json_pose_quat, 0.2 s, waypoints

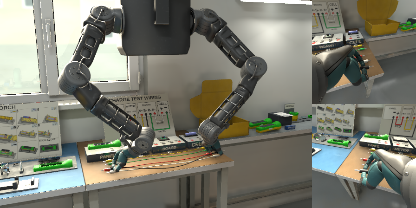R 187 -251 38, 0 -52 -85, -100 1 -1, 1, tips 18 35 107, 19 57 106, 7 46 62, -10 43 55. L 176 261 39, 0 52 -85, 100 3 1, 1, tips 17 -34 107, 20 -55 108, 6 -45 62, -10 -43 55. Base. Camera 1320 -423 543, -93 30 -19, 31 95 -2
{"right": {"position": [0.187, -0.251, 0.038], "rotation": [0.189, 0.677, -0.684, 0.194], "gripper": 0.001, "thumb": [0.018, 0.035, 0.107], "index": [0.019, 0.057, 0.106], "middle": [0.007, 0.046, 0.062], "ring": [-0.010, 0.043, 0.055]}, "left": {"position": [0.176, 0.261, 0.039], "rotation": [0.191, -0.670, -0.691, -0.194], "gripper": 0.001, "thumb": [0.017, -0.034, 0.107], "index": [0.020, -0.055, 0.108], "middle": [0.006, -0.045, 0.062], "ring": [-0.010, -0.043, 0.055]}, "base": [0.000, 0.000, 0.000]}

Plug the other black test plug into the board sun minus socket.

{"right": {"position": [0.176, -0.241, 0.049], "rotation": [0.158, 0.688, -0.689, 0.162], "gripper": 0.000, "thumb": [0.019, 0.046, 0.101], "index": [0.020, 0.050, 0.103], "middle": [0.007, 0.045, 0.062], "ring": [-0.010, 0.044, 0.055]}, "left": {"position": [0.163, 0.251, 0.052], "rotation": [0.163, -0.685, -0.694, -0.149], "gripper": 0.000, "thumb": [0.018, -0.043, 0.102], "index": [0.020, -0.046, 0.103]}}
